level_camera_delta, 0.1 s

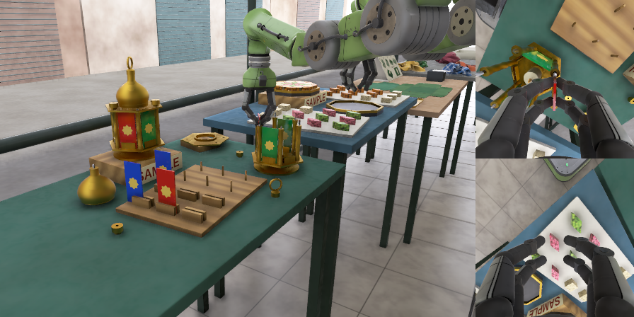R 409 220 1345, 0 100 0, -95 0 -30, 28, tips 19 -22 146, 18 22 146, -18 22 146, -18 -22 146. L 61 275 1096, 1 100 0, -100 1 -4, 0, tips 19 7 146, 18 -7 146, -18 -7 146, -18 7 146. Base. Camera 422, 0 34 94, 100 0 0

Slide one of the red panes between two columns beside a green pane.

R500500500500500500501t499500500i500500500m500501500r500500500 L500504499t500480488i500530481m500530481r500470481 B500500500
